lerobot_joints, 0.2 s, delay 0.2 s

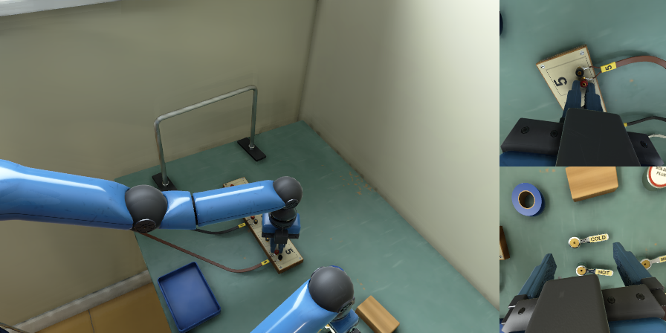R joints 8 23 102 0 -108 -2, 597 -288 94, 29 -4 -96, -10 -100 1, 94. L joints -24 55 36 0 -91 -107, 659 -46 36, 0 0 -100, -75 66 0, 11. Torso joints 609. Camera 209 -399 888, 49 52 -70, 76 -64 5
{"right_j1.pos": 8.1, "right_j2.pos": 22.9, "right_j3.pos": 102.4, "right_j4.pos": 0.2, "right_j5.pos": -108.2, "right_j6.pos": -2.4, "right_grip.pos": 100, "left_j1.pos": -24.3, "left_j2.pos": 54.6, "left_j3.pos": 36.1, "left_j4.pos": 0.0, "left_j5.pos": -90.7, "left_j6.pos": -106.8, "left_grip.pos": 11, "t1.pos": 609.3}

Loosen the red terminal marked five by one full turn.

{"right_j1.pos": 8.1, "right_j2.pos": 22.9, "right_j3.pos": 102.4, "right_j4.pos": 0.2, "right_j5.pos": -108.1, "right_j6.pos": -2.4, "right_grip.pos": 100, "left_j1.pos": -24.6, "left_j2.pos": 51.1, "left_j3.pos": 42.9, "left_j4.pos": 0.0, "left_j5.pos": -94.0, "left_j6.pos": -51.7, "left_grip.pos": 0, "t1.pos": 609.3}
